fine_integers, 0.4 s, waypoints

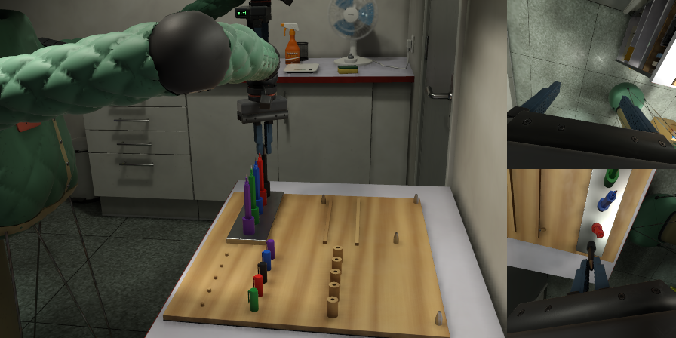R 620 180 144, 0 0 -100, -89 -46 0, 10. L 538 692 320, 0 0 -100, 0 -100 0, 110. Base. Camera 842 -1095 555, -18 92 -34, 98 18 -4
62040,17983,14430,26874,-16261,-50,1012,53756,69213,31954,31410,15,-24,11000,0,0,0

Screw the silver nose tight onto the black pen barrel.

62039,17953,14471,27737,-14700,-60,2372,53765,69189,31960,31417,12,-9,11000,4,-2,3
